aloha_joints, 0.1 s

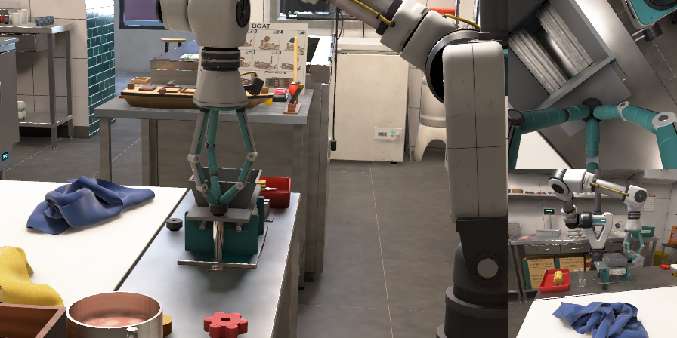R joints 127 4 -110 93 -60 73 139, 424 145 961, 1 0 -100, -51 86 0, 6, tips 0 -11 199, 7 4 199, -8 5 199. Torso joints 266. Base. Camera 83 1391 1309, 22 -95 -23, -97 -23 2
[2.211, 0.074, -1.918, 1.629, -1.046, 1.276, 2.424, 0.04, 0.000, -0.011, 0.199, 0.007, 0.004, 0.199, -0.008, 0.005, 0.199, 0.266, 0.000, 0.000, 0.000]

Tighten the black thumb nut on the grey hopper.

[2.201, 0.069, -1.928, 1.628, -1.049, 1.271, 2.430, 0.11, 0.000, -0.014, 0.200, 0.010, 0.013, 0.201, -0.016, 0.004, 0.201, 0.266, 0.000, 0.000, 0.000]
